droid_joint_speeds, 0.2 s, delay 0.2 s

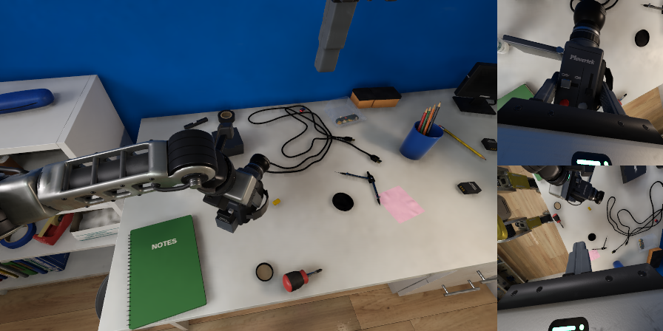R joints 140 21 -118 96 -45 83 141, 399 -73 423, 0 0 -100, 99 14 0, 0. L joints 50 33 -73 120 -136 81 56, 390 35 129, 31 -27 -91, -41 -91 13, 68. Torso joints 429. Base. Head 3 50. Camera 117 4 557, 64 3 -77, 5 -100 0

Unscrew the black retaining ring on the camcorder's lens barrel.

[-0.05, -0.10, 0.01, -0.08, 0.00, -0.03, 0.01, 1.00, -0.03, 0.22, 0.15, -0.16, 0.69, -0.56, -0.96, 0.48, 0.000, 0.000, 0.000, 0.00, 0.00, 0.00]
